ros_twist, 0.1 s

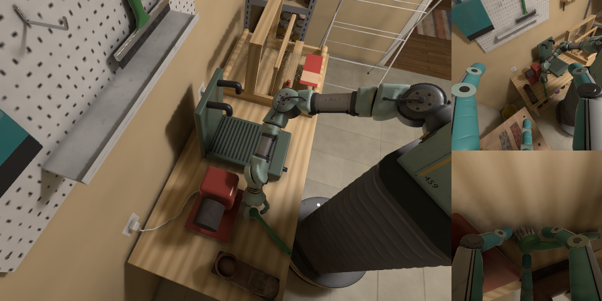R 460 -261 29, 11 32 -94, 4 94 33, 57, tips 0 -36 146, 32 18 147, -32 18 147. L 397 247 820, 30 -83 -48, -87 -44 22, 142, tips 0 82 147, 71 -41 147, -71 -41 147. Camera 692 -81 1046, -22 -43 -87, -90 44 1

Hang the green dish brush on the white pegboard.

right_twist: {linear: {x: 0.001, y: -0.001, z: -0.005}, angular: {x: 0.00, y: 0.00, z: 0.00}}
right_gripper: {position: 0.047}
right_thumb: {thumb_x: 0.000, thumb_y: 0.000, thumb_z: 0.000}
right_index: {index_x: 0.000, index_y: 0.000, index_z: 0.000}
right_middle: {middle_x: 0.000, middle_y: 0.000, middle_z: 0.000}
left_twist: {linear: {x: 0.000, y: 0.000, z: 0.000}, angular: {x: 0.00, y: 0.00, z: 0.00}}
left_gripper: {position: 0.142}
left_thumb: {thumb_x: 0.000, thumb_y: 0.000, thumb_z: 0.000}
left_index: {index_x: 0.000, index_y: 0.000, index_z: 0.000}
left_middle: {middle_x: 0.000, middle_y: 0.000, middle_z: 0.000}
